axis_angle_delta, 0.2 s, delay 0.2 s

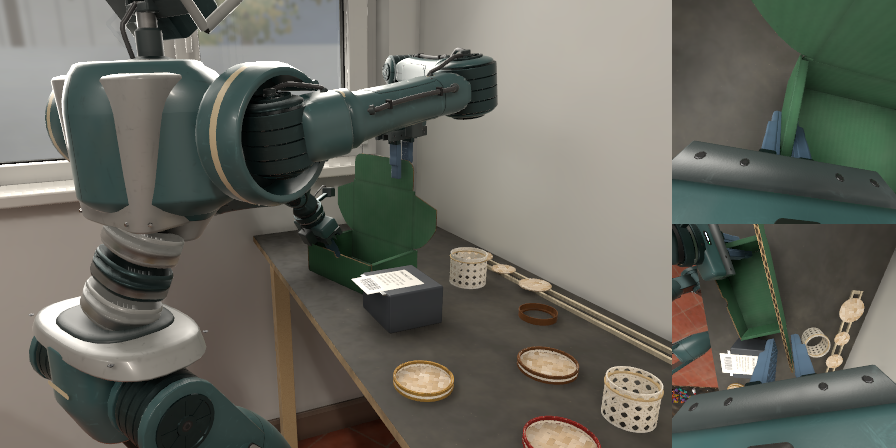R 522 -117 242, 2 0 -100, 98 -18 2, 21. L 498 57 21, 50 -9 -86, -19 -98 0, 9. Base. Camera -416 -701 454, 74 61 -29, 63 -78 -2

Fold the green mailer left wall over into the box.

right position: 0.3 0.0 -0.1; gripper: 1.5
left position: 0.1 0.0 -2.1; rotation: 0.12 -0.79 0.60 1.2; gripper: 0.9
base: 0.0 0.0 0.0
